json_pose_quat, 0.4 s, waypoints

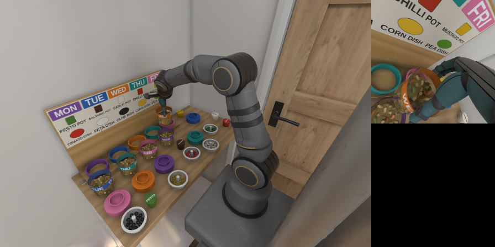R 551 -113 1060, 0 0 -100, 75 -66 0, 80, tips 13 -11 103, 18 82 105, 3 81 105. Base. Camera 2 372 1486, 53 -62 -58, -77 -64 -2
{"arm": {"position": [0.551, -0.113, 1.060], "rotation": [0.001, 0.910, 0.414, 0.000], "gripper": 0.080, "thumb": [0.013, -0.011, 0.103], "index": [0.018, 0.082, 0.105], "middle": [0.003, 0.081, 0.105]}, "base": [0.000, 0.000, 0.000]}

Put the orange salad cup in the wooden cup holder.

{"arm": {"position": [0.605, 0.003, 1.043], "rotation": [-0.001, 0.942, 0.336, 0.002], "gripper": 0.065, "thumb": [0.013, 0.008, 0.107], "index": [0.017, 0.069, 0.106], "middle": [0.003, 0.075, 0.105]}}
